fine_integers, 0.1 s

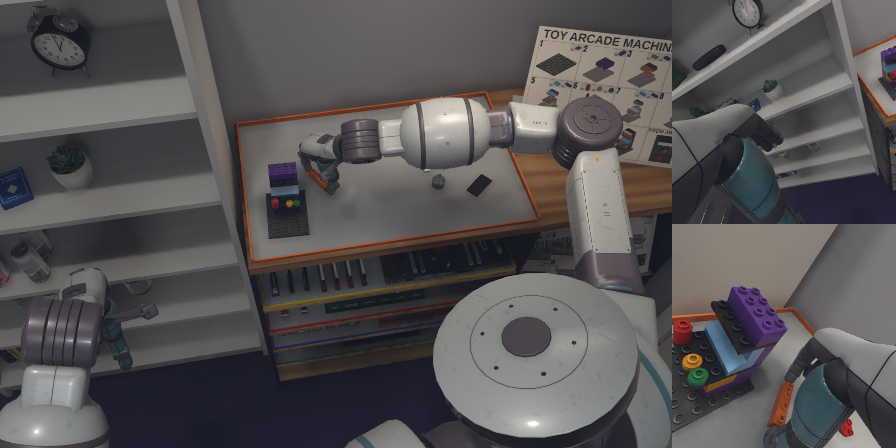R 841 -50 29, 2 0 -100, 98 20 2, 44, tips 21 14 153, 21 102 154, 9 54 92. L 561 473 274, 0 0 -100, -100 0 0, 119, tips 21 14 152, 30 -130 154, 6 -130 154. Camera 28 340 1183, 49 -26 -83, -47 -88 0
84105,-5036,2867,19766,24206,256,4420,2123,1366,15280,2113,10247,15429,877,5404,9241,56139,47250,27423,22207,-22206,-4,11900,2137,1351,15194,2991,-12959,15360,575,-13010,15448

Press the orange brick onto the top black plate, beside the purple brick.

84085,-5036,2895,19770,24202,257,3838,2123,1866,15280,2113,9647,15429,878,5431,9216,56122,47261,27436,22203,-22215,-2,11900,2136,1351,15194,2991,-12958,15360,574,-13010,15448
